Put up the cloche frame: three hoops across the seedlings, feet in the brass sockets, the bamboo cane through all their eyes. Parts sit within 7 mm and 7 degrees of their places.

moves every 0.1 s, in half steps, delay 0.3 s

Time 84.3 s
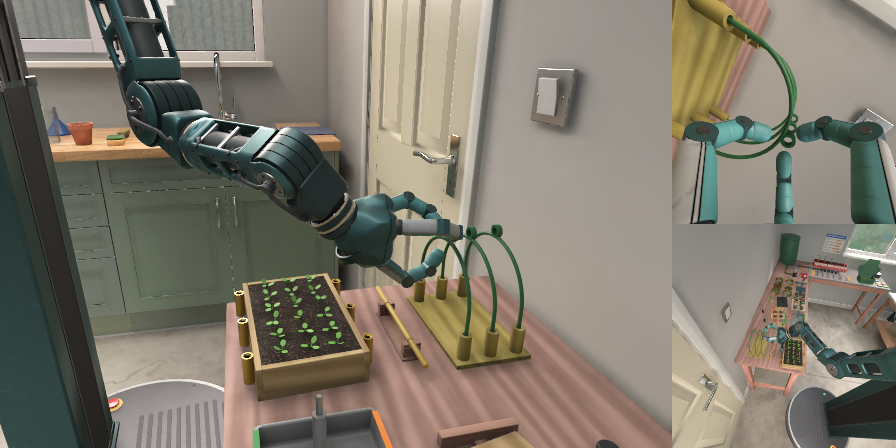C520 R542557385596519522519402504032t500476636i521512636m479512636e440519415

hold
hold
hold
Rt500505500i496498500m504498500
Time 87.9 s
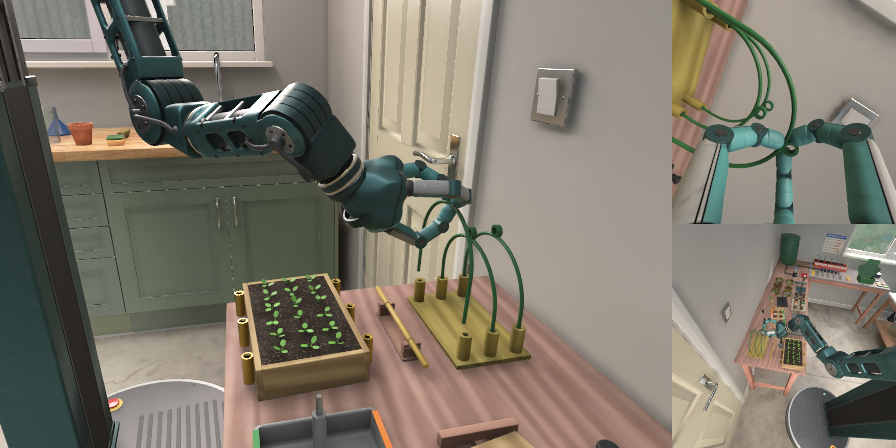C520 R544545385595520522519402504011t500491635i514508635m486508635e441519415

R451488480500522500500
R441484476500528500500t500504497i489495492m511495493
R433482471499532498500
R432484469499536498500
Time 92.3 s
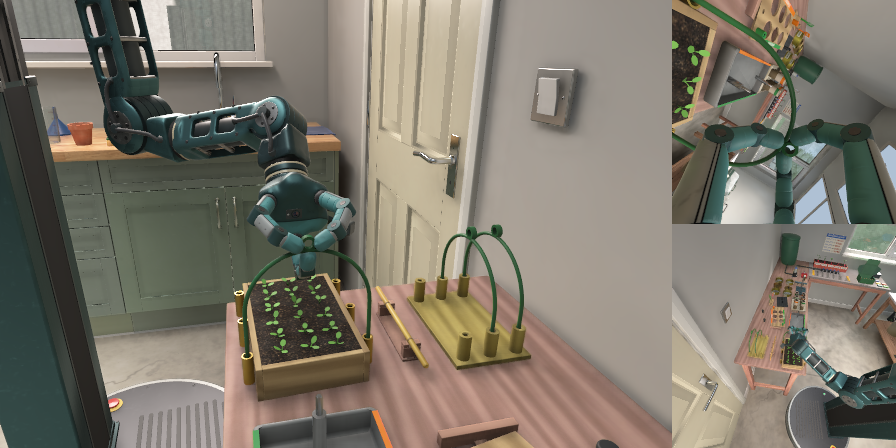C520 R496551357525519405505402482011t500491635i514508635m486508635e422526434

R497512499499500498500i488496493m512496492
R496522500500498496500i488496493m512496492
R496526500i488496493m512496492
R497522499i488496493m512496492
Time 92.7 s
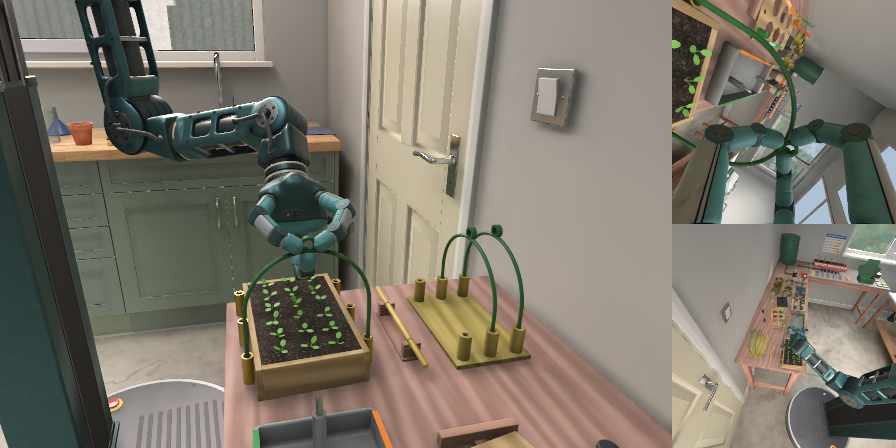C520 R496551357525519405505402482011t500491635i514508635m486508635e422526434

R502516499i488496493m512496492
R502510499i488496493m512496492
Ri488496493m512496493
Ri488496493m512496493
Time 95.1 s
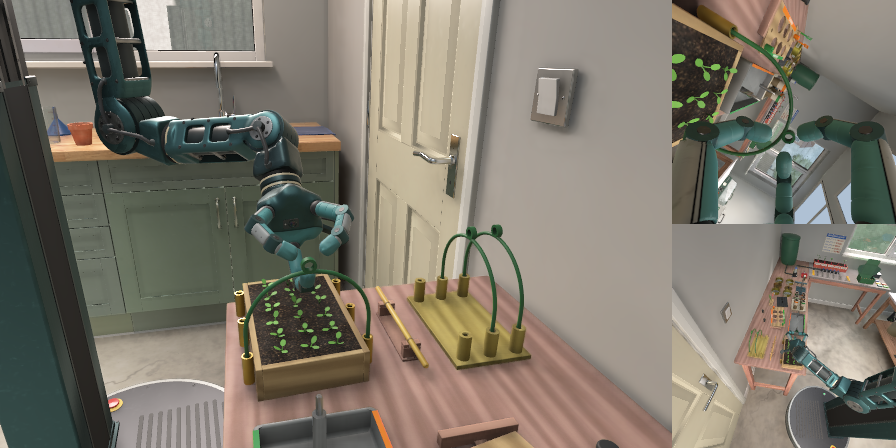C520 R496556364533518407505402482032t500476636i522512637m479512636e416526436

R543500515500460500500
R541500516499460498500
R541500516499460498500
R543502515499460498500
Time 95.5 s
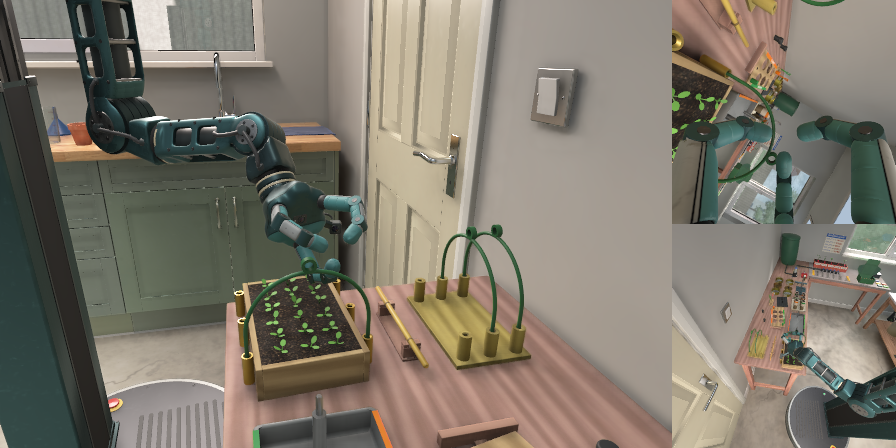C520 R505555369557517420509402485032t500476636i521512637m479512636e412526438

R544502515499460498500
R544502515498460501500
R543502515498460501500
R544500515499460498500
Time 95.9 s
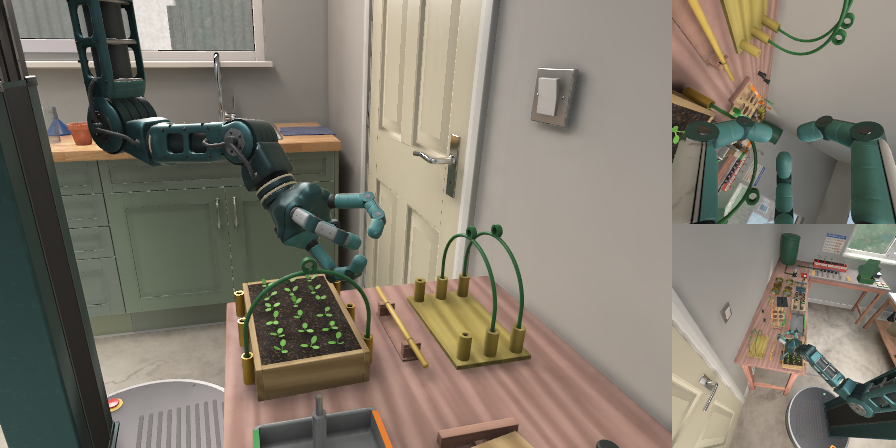C520 R515556373578516439512401488032t500476636i521512637m479512636e413526437

R544502515499460498500
R544500515498458501500
R543500515498458501500
R544500515500460500500
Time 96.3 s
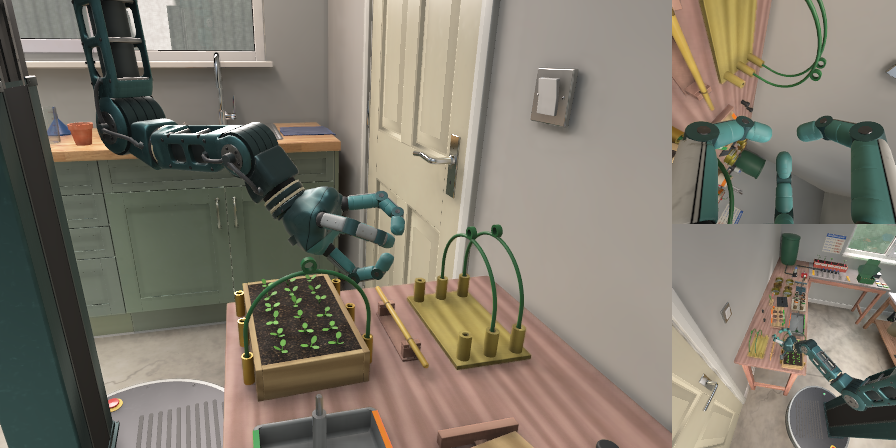C520 R524556377592515463513401493032t500476636i521512637m479512636e419526434

R545502517500460500500
R544502515497460499500
R539502512497464499500
R530502510500474500500
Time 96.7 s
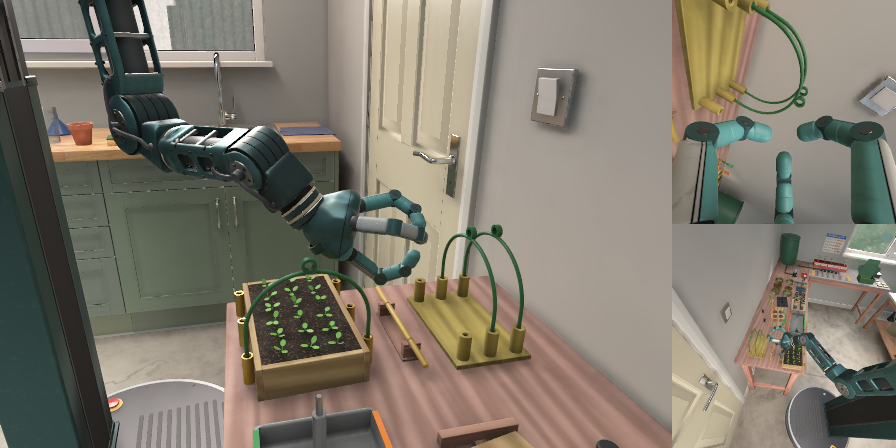C520 R534556381599514491514401497032t500476636i521512637m479512636e428524426

R520500507500482500500
R511500506500488500500
R506500504
hold
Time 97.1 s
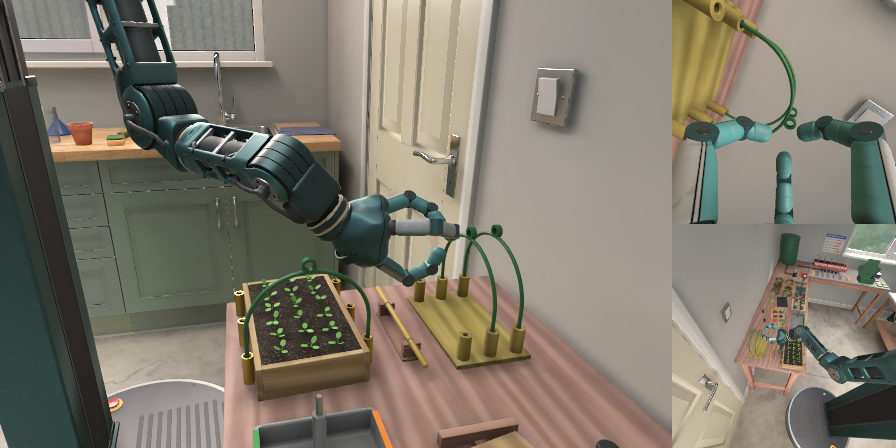C520 R542556384598513515513401502032t500476636i521512637m479512636e437520417

hold
hold
R517502504498498501500
R533506506
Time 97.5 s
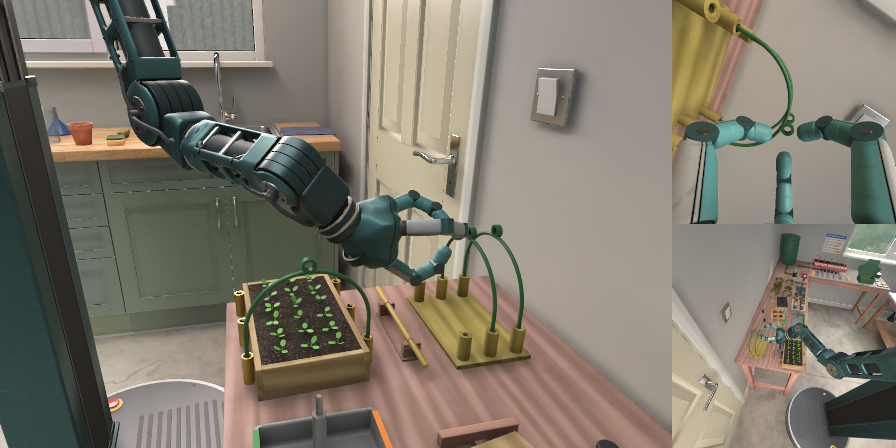C520 R544556385597513521513401502032t500476636i521512637m479512636e440519415

R537506507
R531506507
R519502505
R510500503
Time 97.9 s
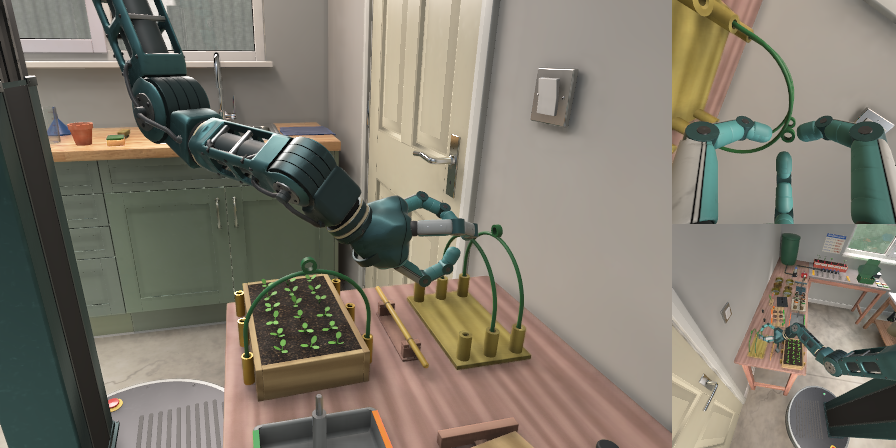C520 R548557386597514521513401503032t500476636i521512637m479512636e443518414

R504500500
R504500500
hold
hold
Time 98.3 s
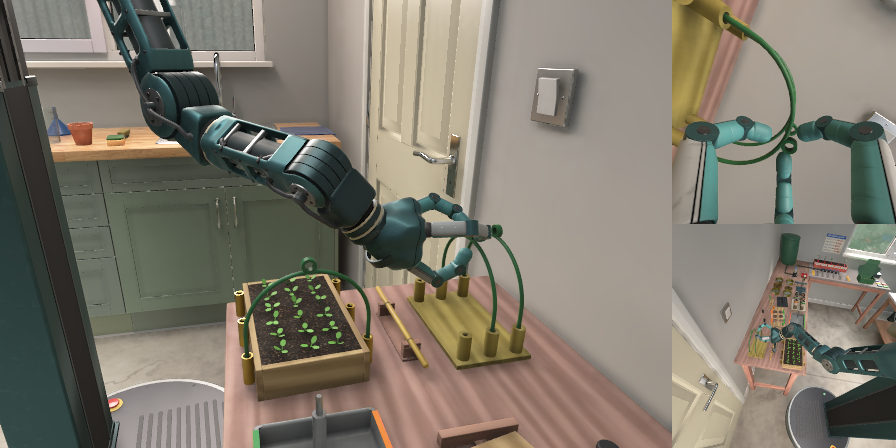C520 R551558387597514521513401503032t500476636i521512637m479512636e446516413

hold
Rt500502501i497498500m502499500
Rt500504501i495497500m504498500
Rt500504500m504498500
Rt500504500i495497500m504497500
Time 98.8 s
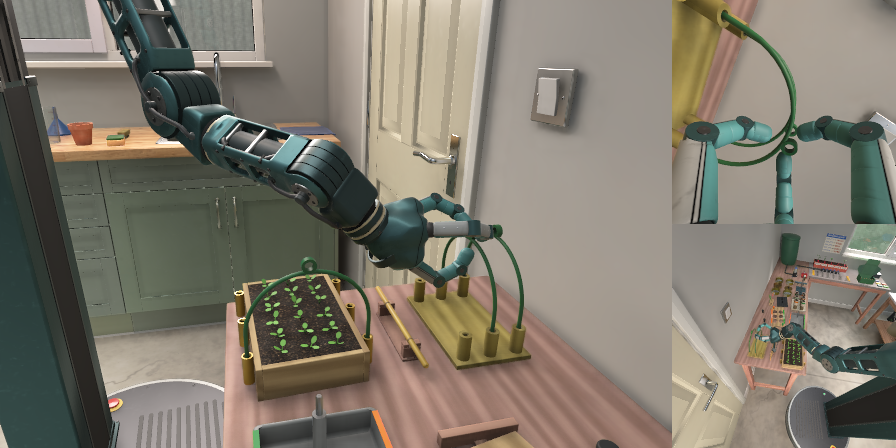C520 R552558387597514521513401503032t500476636i521512637m479512636e447516413

Rt500504500i495497500m504497500
Ri495497500m504497500
Rt500504500i499500500m500500499
Rt500504500i500500499m500500499
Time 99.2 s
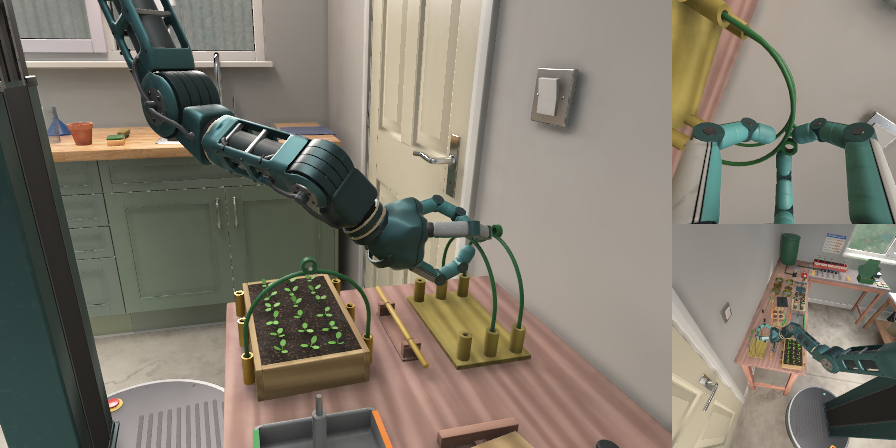C520 R552558387597514521513401503021t500481637i516509637m483510637e447516413

Rt500504499
Rt500505500
Rt500505500
Rt500504500
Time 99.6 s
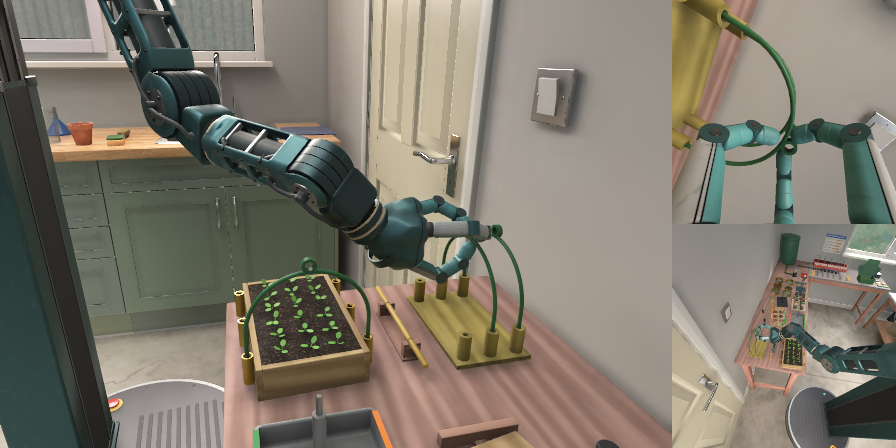C520 R552558387597514521513401503017t500486637i515509637m483510637e447516413

Rt500501499i497498498m503498499
Rt500503496i492495494m508496495
Rt500506494i488493491m512493492
Rt500507494i488493491
Ri489494493
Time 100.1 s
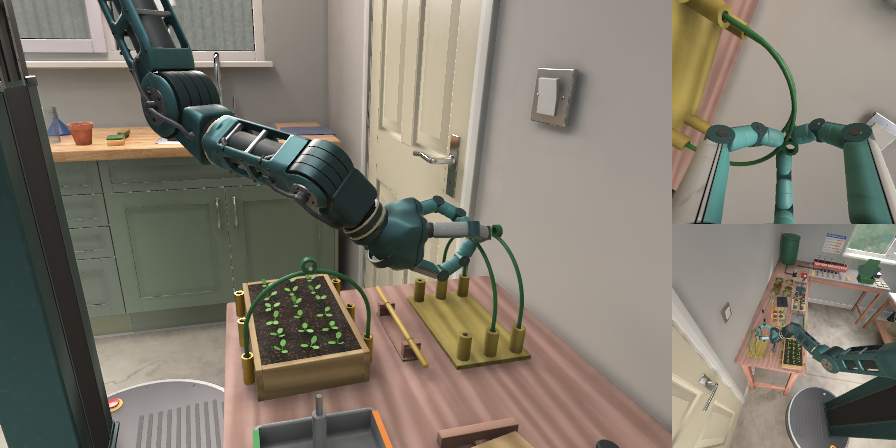C520 R552558387597514521514401503014t500490637i515509637m484510637e447516413

Rt500505496i489494493
Rm511494493
Rt500505497m511494493
Rm511494493
R500498500
R500484500
R500468500
R500456500
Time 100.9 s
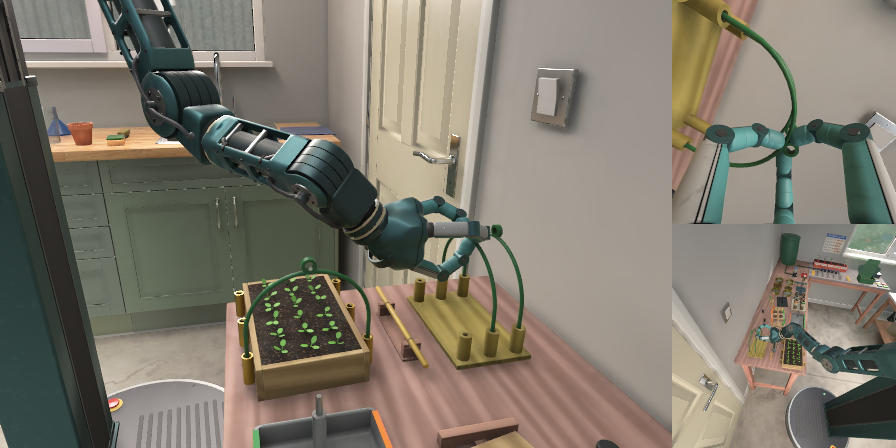C520 R552558387597514521513401503011t500492635i514508635m485508635e447516413

R500452500
R501458502
R499468503
R500482500
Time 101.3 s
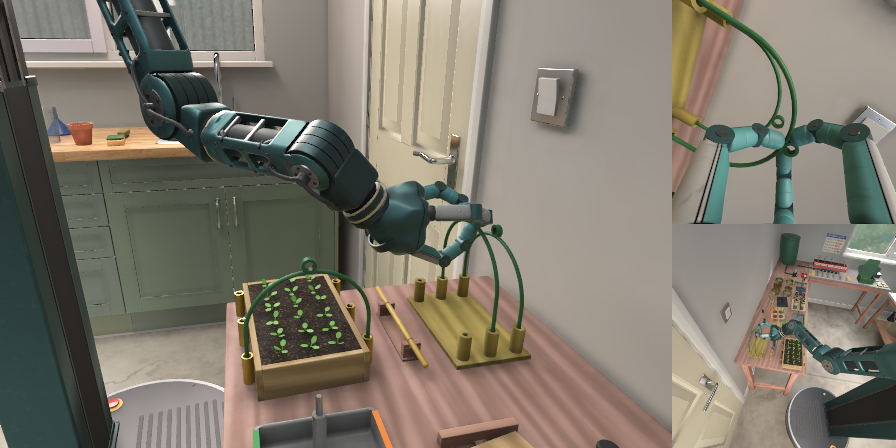C520 R552551387597514521514401503011t500492635i514508635m485508635e446516414

R500492500
hold
hold
R500498500
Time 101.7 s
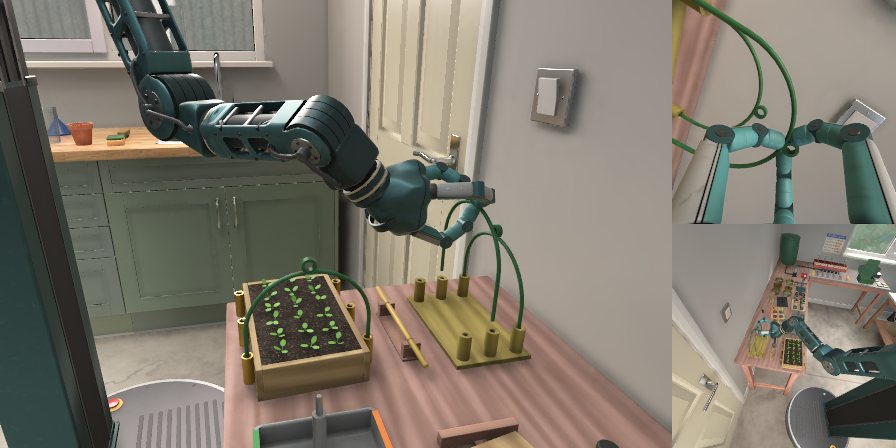C520 R552545387597514521514401503011t500492635i514508635m485508635e445517414

hold
R499496498500502500500
R491484499500506500500
R483470500500512500500i488494493m511495493
R471452498500520500500i488494493m511495493
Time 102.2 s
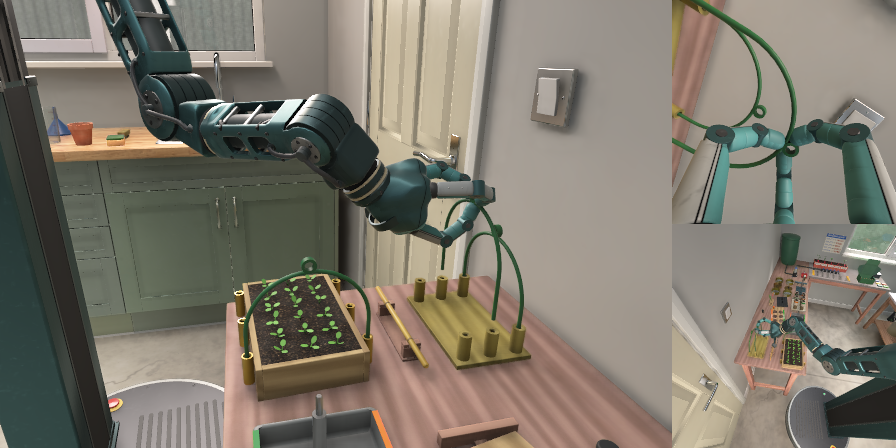C520 R552545387597514521514401503011t500492635i514508635m485508635e445517414

R463438498500526500500i488494493m511495493
R455430496500532500500i488494492m512495492
R452430493500534500500i488494492m512495492
R450436492502536499500i488494492m512495492
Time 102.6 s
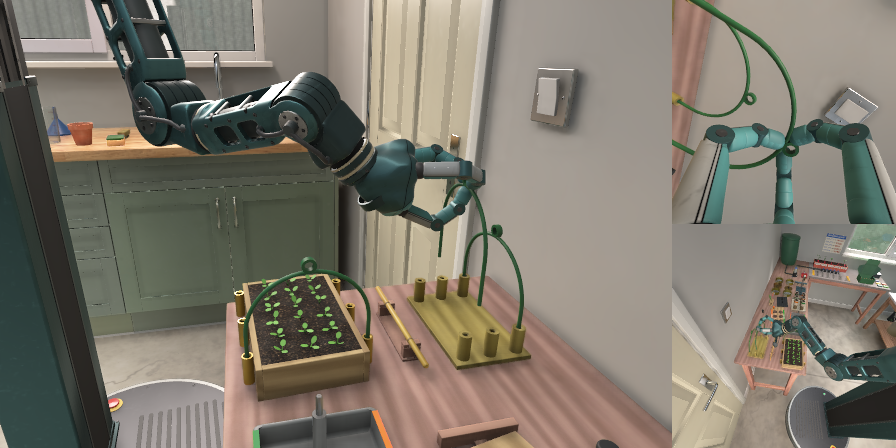C520 R548538386598514510514401502010t500492635i513508636m485508635e441519418

R450444494502538499500i488494492m512495493
R448454495500538500500i488494492m512495493
R450462494500538500500i488494492m512495493
R450472494500538500500i488494492m512495492
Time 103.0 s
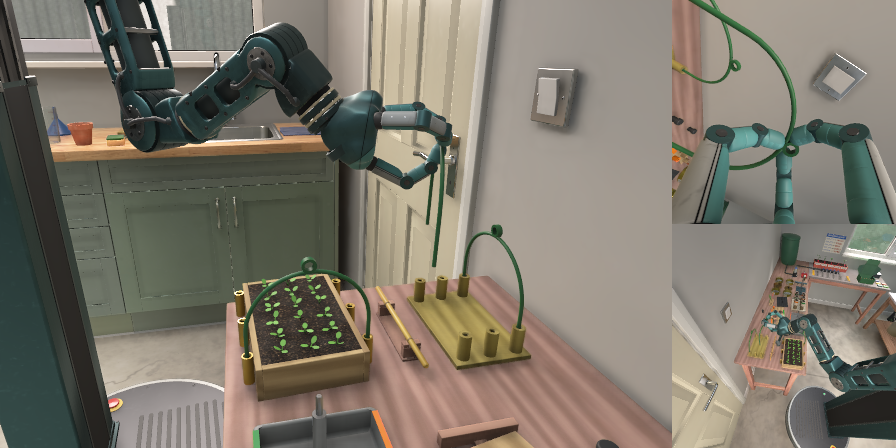C520 R537524384598515486515401497010t500492635i513508636m485508635e433523424

R450480494502536499500i488494492m512495492
R450490494502536499500i488494492m512495492
R452500493500538500500t500504497i488494491m512495492
R452510493501538502500i488494491m512495492
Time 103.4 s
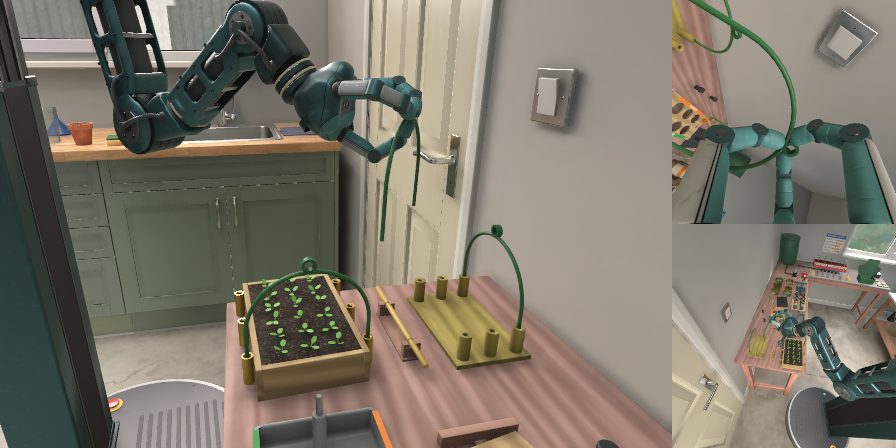C520 R526517382590515460514401493010t500492635i513508636m485508635e428525430

R450518494501538502500i488494491m512495492
R450526494500538500500i488495492m512495492
R450536492500536500500i488495492m512495492
R451546491500536500500i488495492m512495492
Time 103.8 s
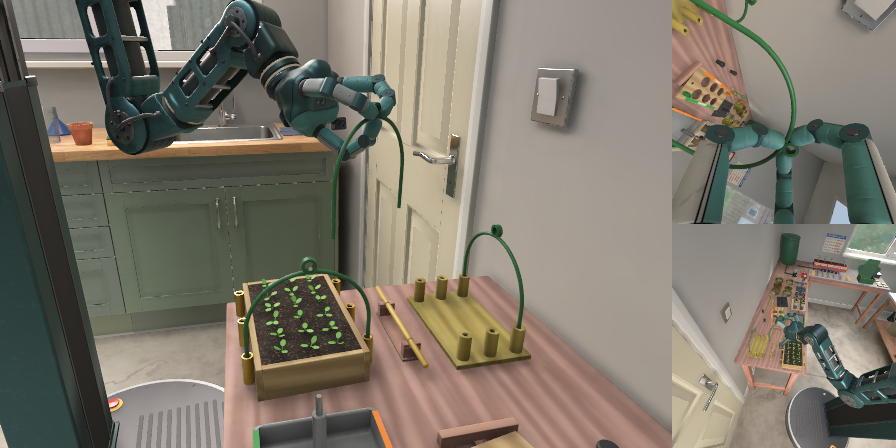C520 R516517380576516437512401489010t500492635i513508636m485508635e422526434

R452554493501538502500i488495492m512495492
R452564493503538501500i488495492m512496492
R454570492502536499500i488495492m512496492
R458570493500532500500i488495492m512496492
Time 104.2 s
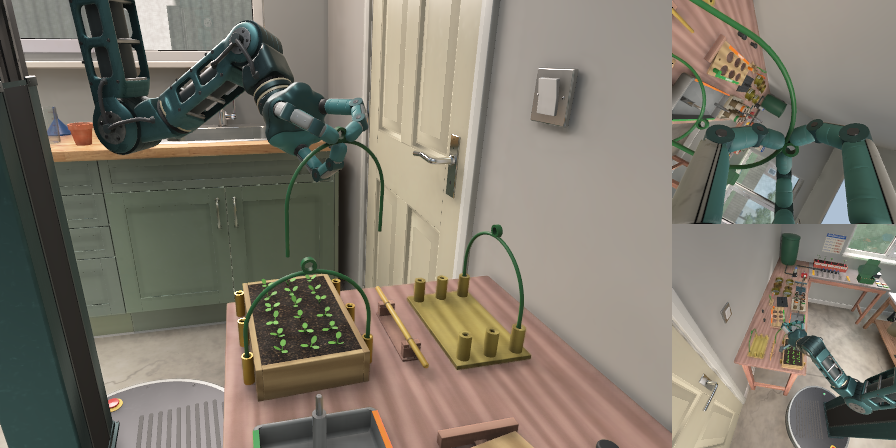C520 R505525378557516419509401486010t500492635i513508636m485508635e416526437

R465562492501528502500i488495492m512496493
R473550496503520501500i488495492m512496493
R481536497502514499500i488495492m512496493
R491520499i488495492m512496493
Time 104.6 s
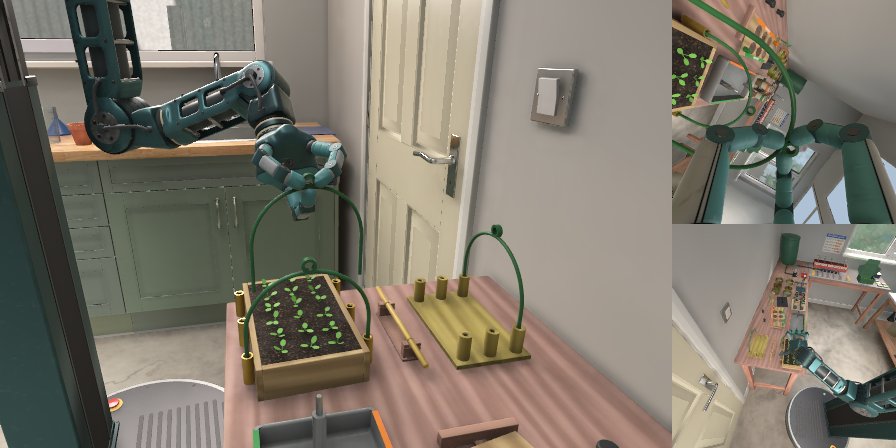C520 R495539376535517408506401484010t500492635i513508636m486508635e412526438

R496508500500504500500i488495492m512496493
Ri488495492m512496493
Ri488495492m512496493
Ri488495492m512496493
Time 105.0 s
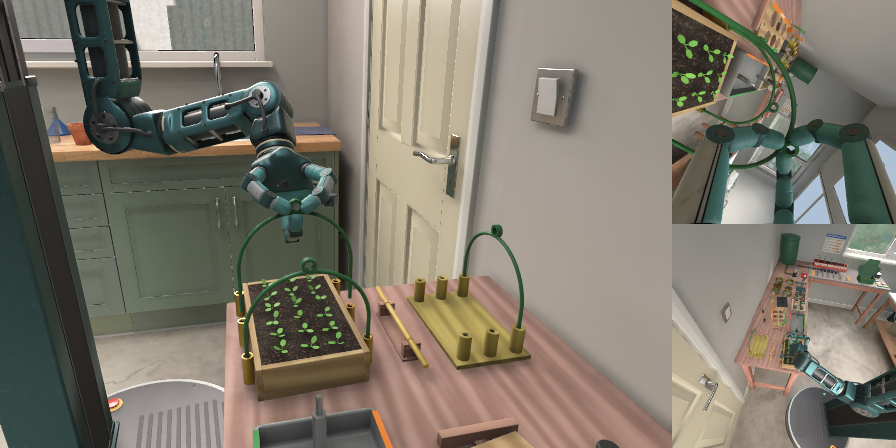C520 R491546375527517405504402483010t500492635i513508636m485508635e412526438

R500500500i488495492m512496493
R500502500i488495492m512496493
R500506500497498499500i488495492m512496493
R501512502497496497500t500504498i488495492m512496493
R499516503497496497500i488495492m512496493
R499514503i488495491m512496492
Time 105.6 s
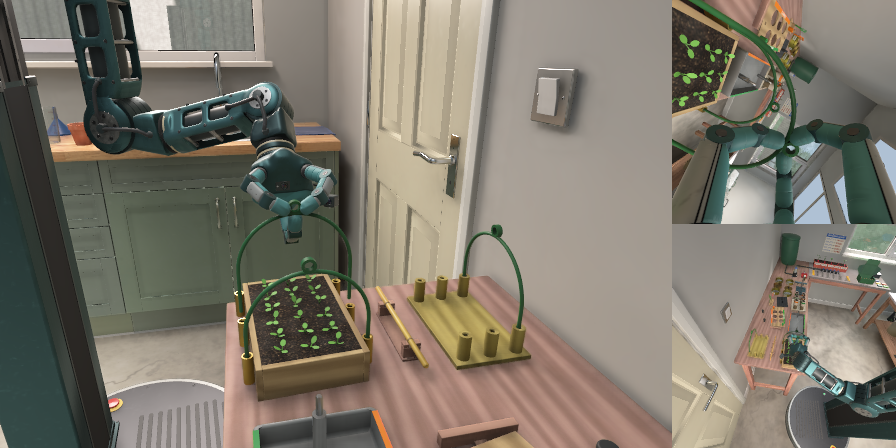C520 R491546375526517405504401483010t500492635i513508636m485508635e412526438

R500510500i488495492m512496492
R502508499i488495492m512496492
R502506499i488495492m512496493
R500504500i488495492m512496493
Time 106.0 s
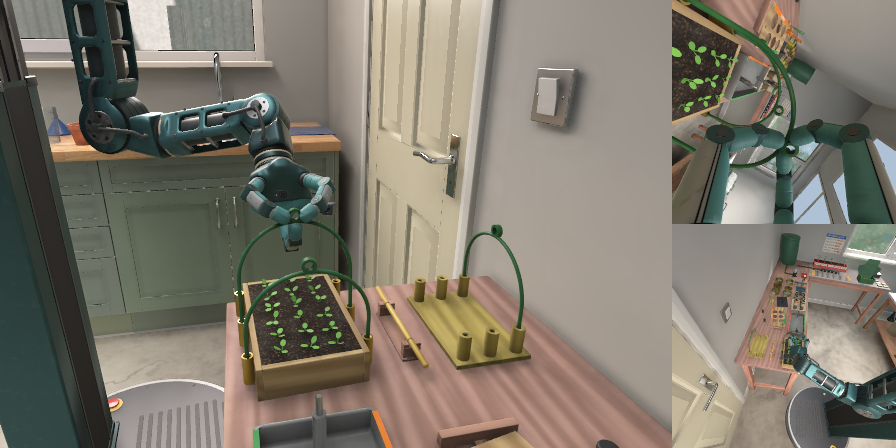C520 R491549376528515405503401485011t500492635i513508636m485508635e410526438

Ri488495492m512496493
Ri488495492m512496493
Ri488495492m512496493
Ri488495492m512496493
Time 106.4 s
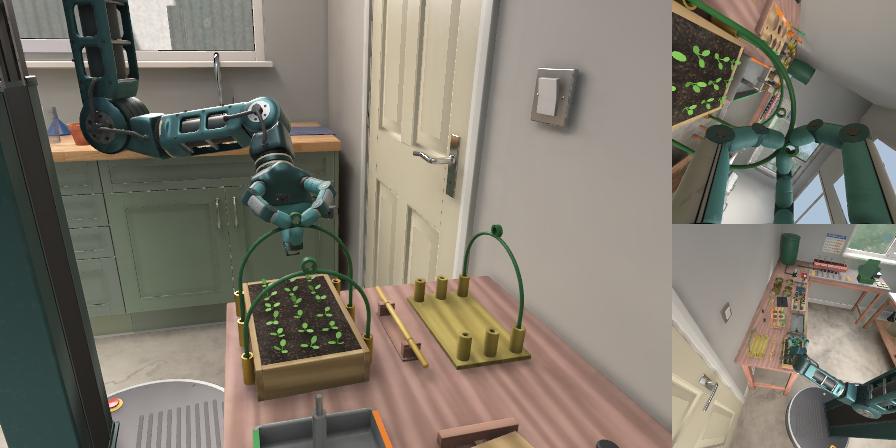C520 R491550376528515405503401485010t500492635i513508636m486508635e410526438

R500502500i488495492m512496493
R500512500i488495492m512496493
R501522502t500504497i488495492m512496492
R501526502i488495492m512496492
R501524502501500497500i488495492m512496493
R500516500i488495492m512496493
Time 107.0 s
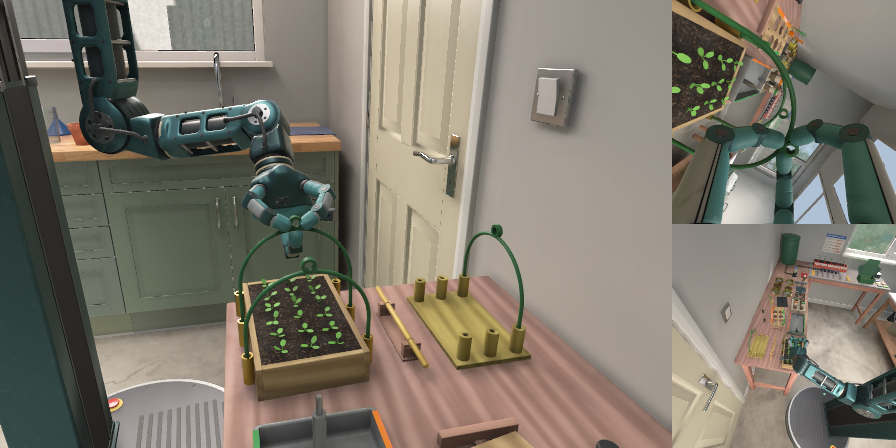C520 R491552376528515405503401485010t500492635i513508636m485508635e410526438

R498510501i488495492m512496493
R500504500i488495491m512496492
R500502500i488495492m512496492
Ri488495492m512496493
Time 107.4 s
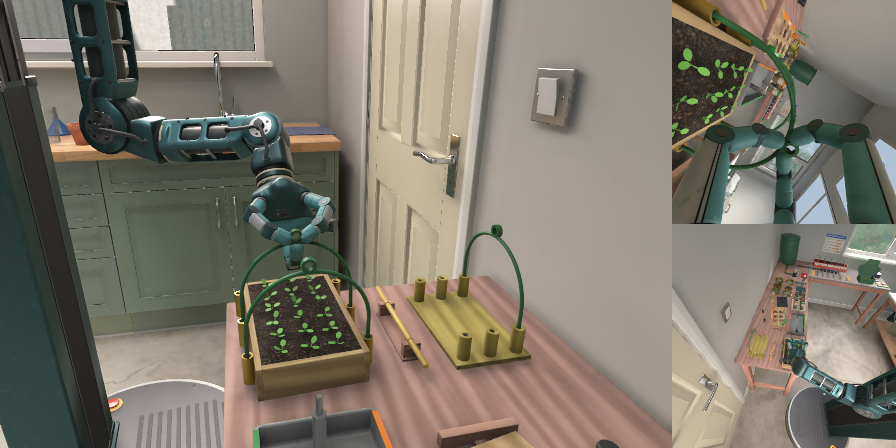C520 R491556376528515405502401485010t500492635i513508636m485508635e410526438

Ri488495492m512496493
Rt500503498i490496494m510497495
Rt500501499i496499498m504499498
Rt500499500i500500501m499500500
Rt500499500i501500500
Rt500498500i501501500m499501500
Rt500497500i502501499m499501499
Rt500492500i504503499m495503499
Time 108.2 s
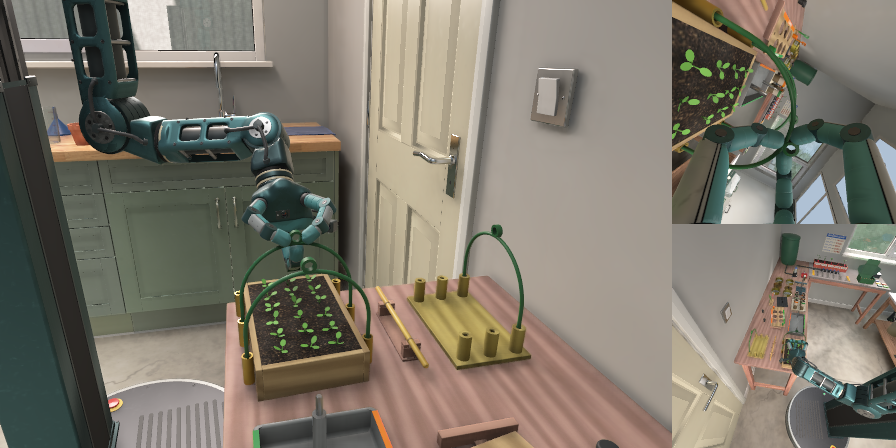C520 R491557376529515405502401485013t500491635i515508637m484509636e410526438

Rt500488501i508505499m491505500
Rt500489501i507504500
Ri503502501m496502501
R501498504i499500501m501499501
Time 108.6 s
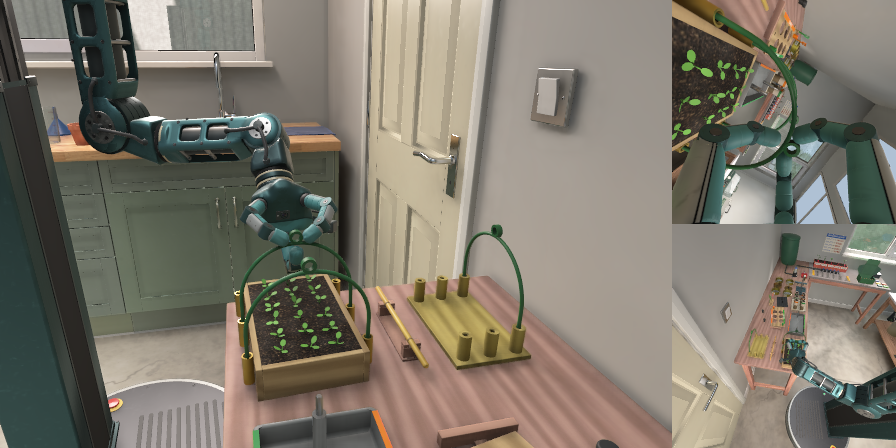C520 R491557376529515405502401485022t500485635i518510636m481511635e410526438

R502494523498496501500m503498501
R510488541498492501500
R534482549500482500500m502499500
R564478543500470500500
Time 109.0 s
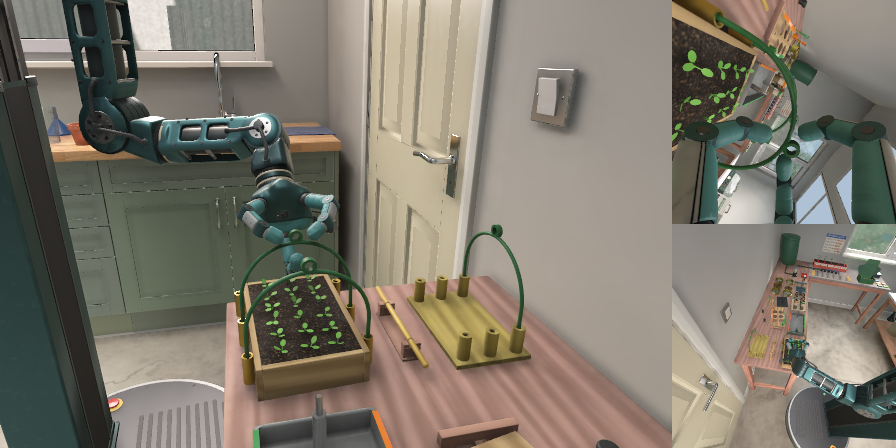C520 R491557376529515405502401485035t500476636i522513636m476514636e410526438

R583478532499464498500
R588482521499462498500
R585484514500460500500
R582486511498460501500
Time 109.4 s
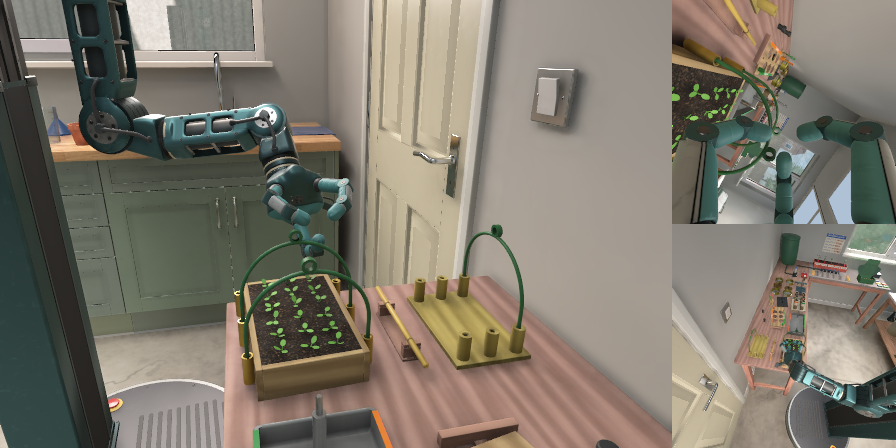C520 R501553386543514411504401486032t500476636i521512637m479512636e410526437

R575490509497460499500
R571492506499462498500
R566494504500462500500
R563498503500460500500
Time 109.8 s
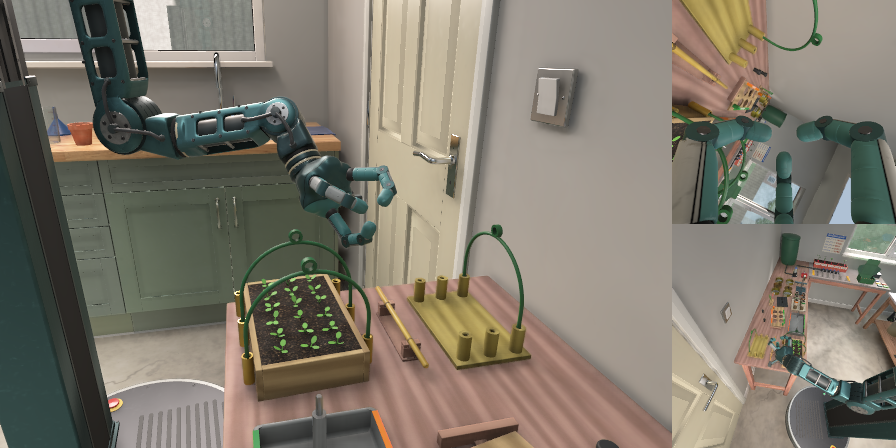C520 R519550389566513426507401489032t500476636i521512637m479512636e416526437

R558502501500460500500
R553502498498460501500
R551504497497460499500
R546508497499460498500
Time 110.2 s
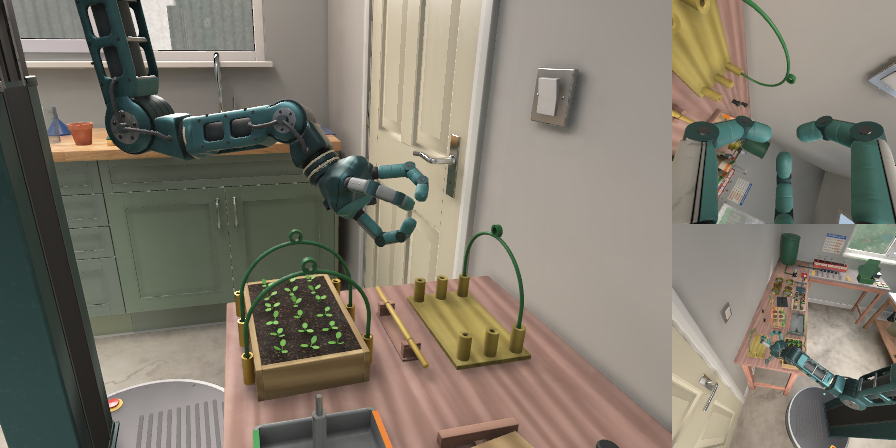C520 R533549391584513447509401491032t500476636i521512637m479512636e422526435

R541510495500462500500
R538512492498462501500
R532516489498460501500
R527518487498460501500
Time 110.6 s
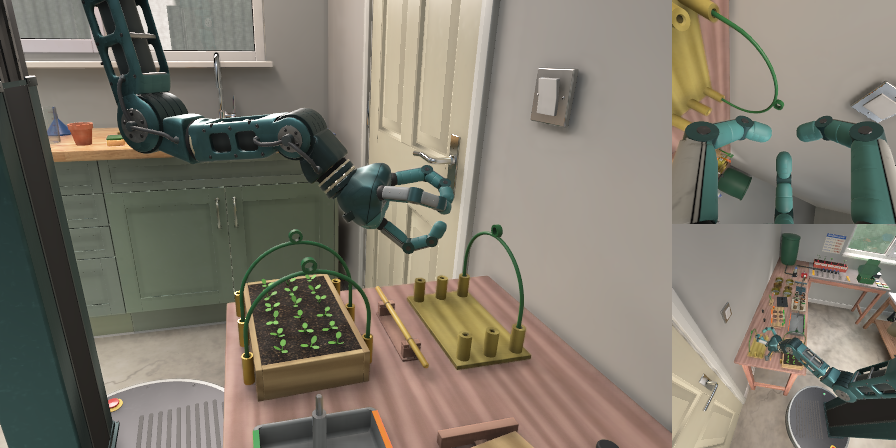C520 R544550391596511473510401495032t500476636i521512637m479512636e429525431

R523520487498462501500
R519520488497466499500
R512516491500474500500
R506510493500482500500
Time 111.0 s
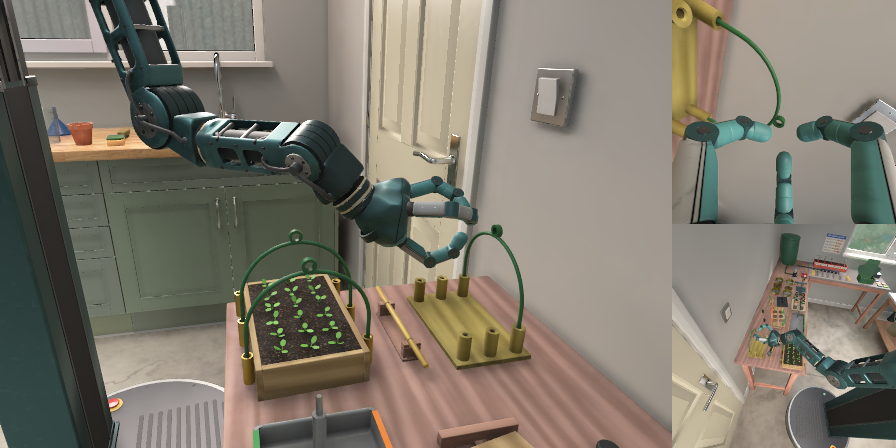C520 R551553389599511500511401499032t500476636i521512637m479512636e438522424

R503504497500490500500
R502504499498494501500
hold
hold
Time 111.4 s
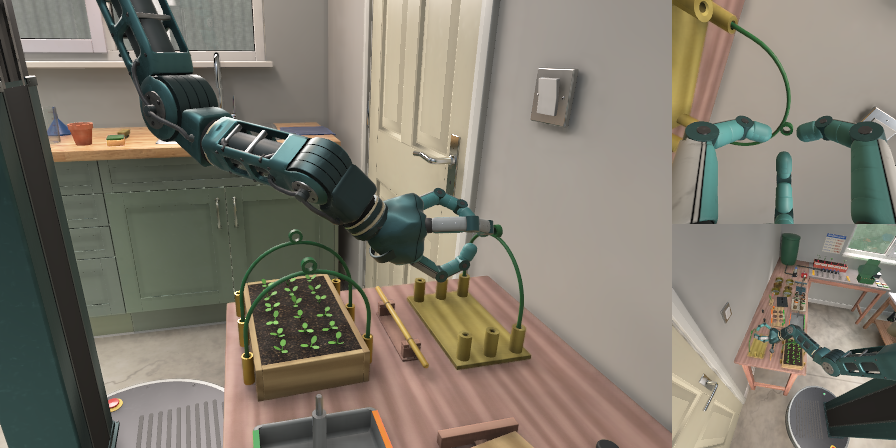C520 R553556387598511516511401501032t500476636i521512637m479512636e445517415

hold
R516502502
R530504505
R535504508
R531506507
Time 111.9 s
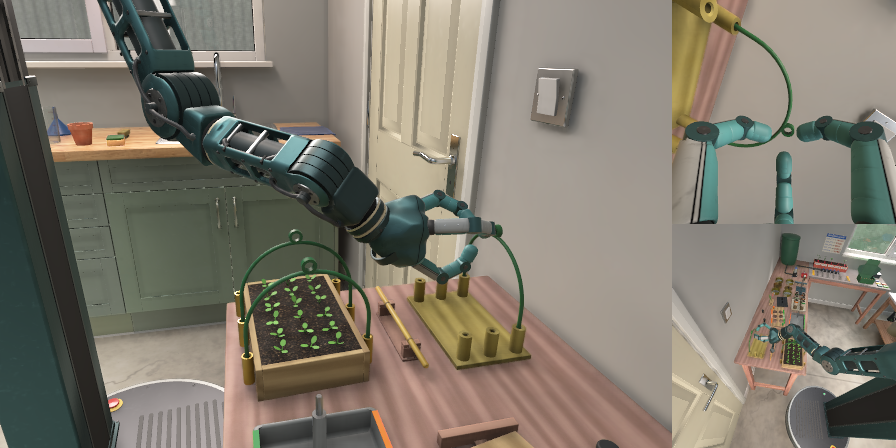C520 R553557387598511518511401502032t500476636i521512637m479512636e446516414

R521504505
R512500502
R504500500
hold
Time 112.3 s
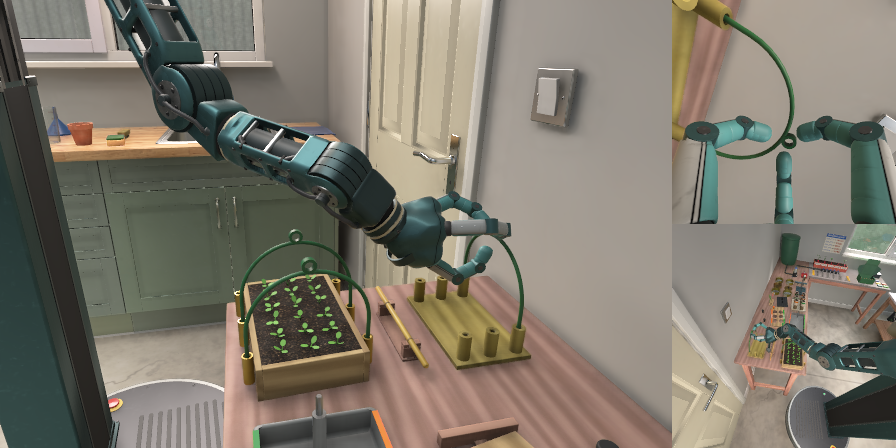C520 R559558389598511518511401502032t500476636i521512637m479512636e452513412

R503500501
hold
hold
hold
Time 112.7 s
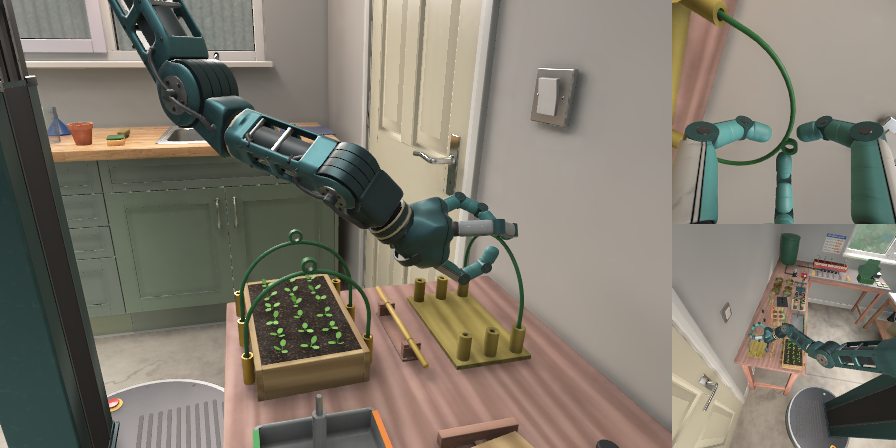C520 R561558389598511518511401502032t500476636i521512637m479512636e454512412

Rt500502500i498499500m502499500
Rt500504500i496497500m504498500
Rt500504500m504498500
Rt500504500i496497500m504498500
Rt500503500i496497500m504497500
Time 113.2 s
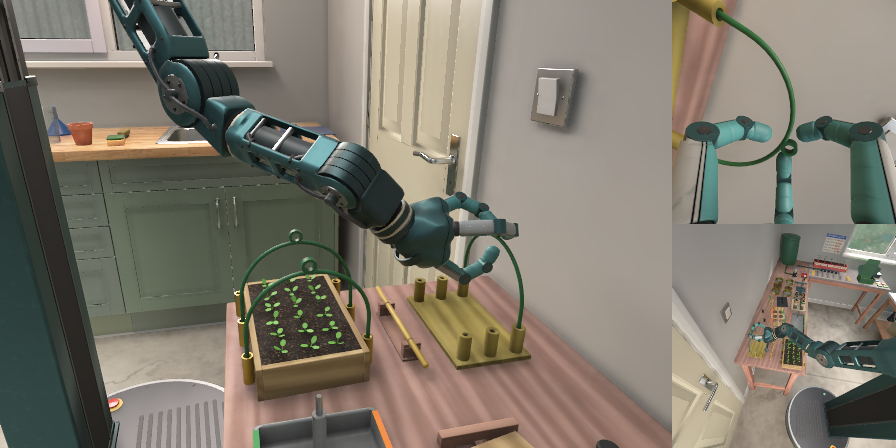C520 R561558389598511518511401502030t500477636i520512637m479512636e454512412

Rt500503500i496497500m504497500
Rt500503500i495497500m501500500
Rt500504500i500500499
Rt500504500
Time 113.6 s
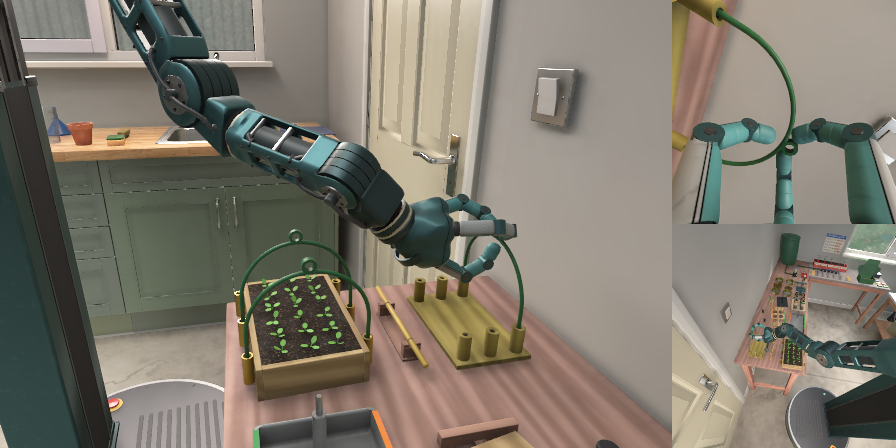C520 R561558389598511518511401502020t500482636i515509637m484509637e454512412

Rt500504500
Rt500504500
Rt500504500
Rt500504500
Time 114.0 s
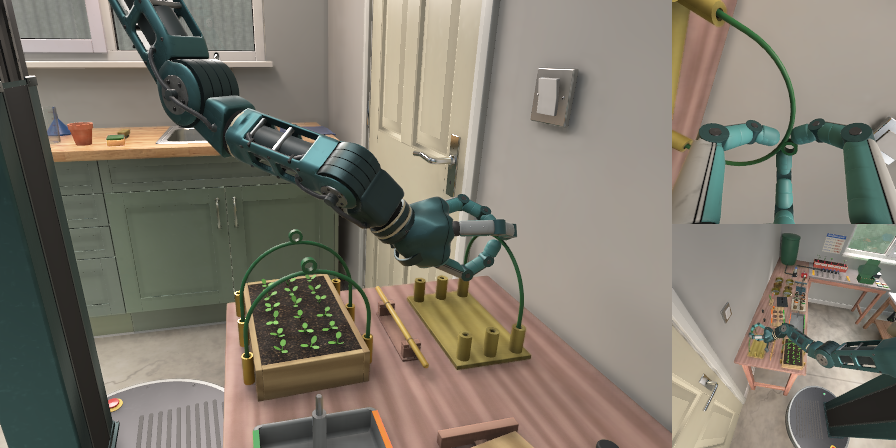C520 R561558389598511518511401502017t500486636i515509637m483510637e454512412

Rt500499500
Rt500502498i495497497m506497497
Rt500505495i491495494m510494493
Rt500507495i490494493m511494492
hold
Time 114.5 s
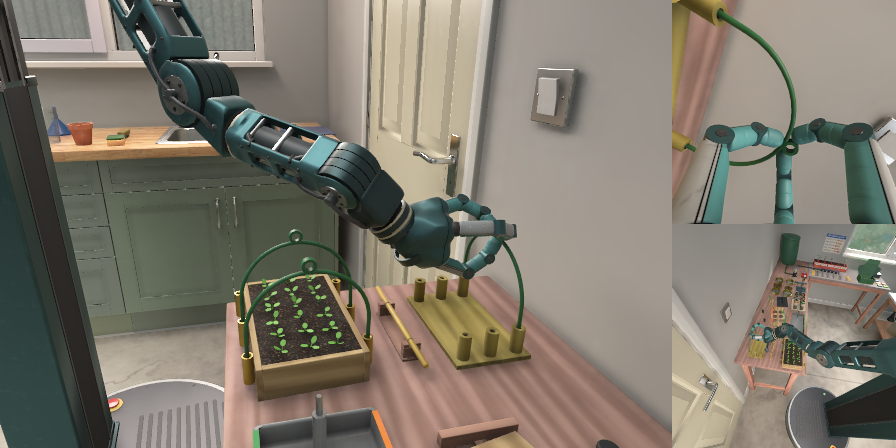C520 R561558389598511518511401502015t500490637i516509636m483510637e454512412

Rm509495494
Rt500504497
hold
R500496500
R500484500
R500470500
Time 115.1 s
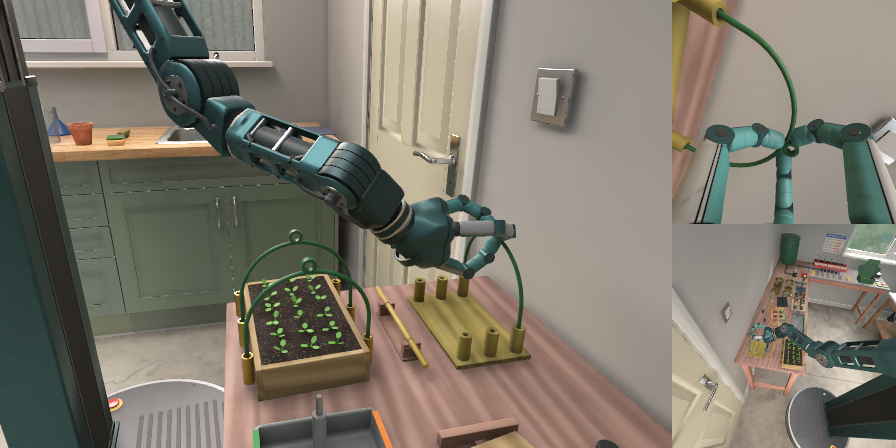C520 R561558389598511518511401502011t500492635i514508635m485508635e454512412

R500456500
R498452501
R498458501
R500468500t500505496i489494493m511494493
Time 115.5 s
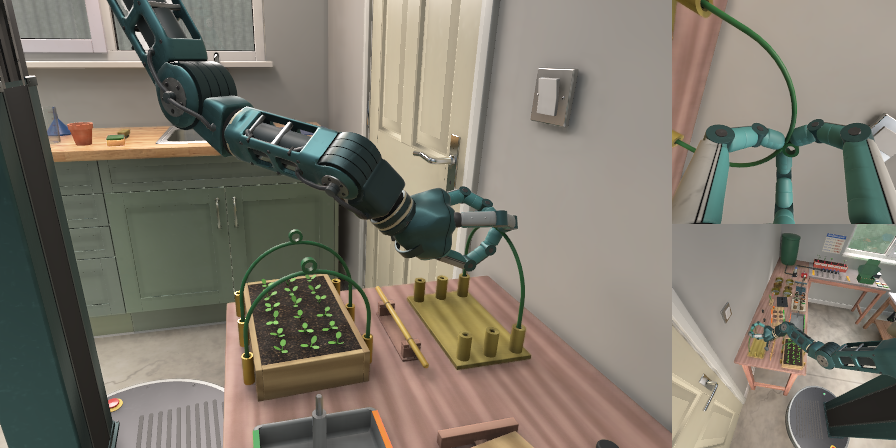C520 R562554389598511518511401502011t500492635i514508635m485508635e453512413

R502482499t500505497
R502492499
R500496500
hold
